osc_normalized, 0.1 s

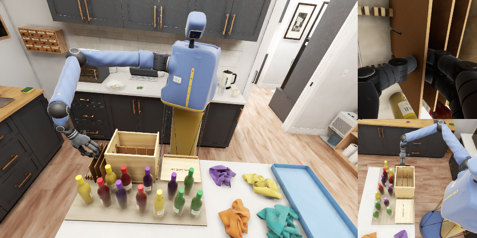R 754 -358 170, -17 46 -87, -29 82 49, 1, tips 0 -12 176, 15 11 178, -15 12 177. Base. Camera 1250 305 1016, -77 -22 -59, -34 94 9

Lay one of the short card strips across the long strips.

[-0.003, 0.002, 0.023, -0.055, -0.024, -0.001, 1.00, 0.000, 0.000, 0.000, 0.000, 0.000, 0.000, 0.000, 0.000, 0.000, 0.000, 0.000, 0.000]
